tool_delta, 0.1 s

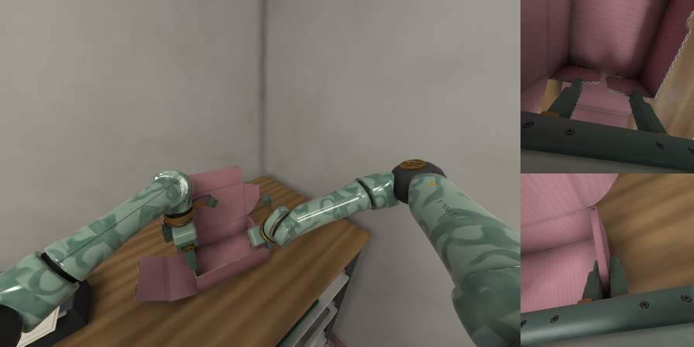R -13 448 441, -32 74 59, 88 0 48, 9. L -192 408 331, 1 100 -1, 49 -1 -87, 69. Base. Camera 486, 0 44 90, 100 0 0

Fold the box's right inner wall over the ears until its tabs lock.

R488502517499498501499 L501499509500500500501 B500500500
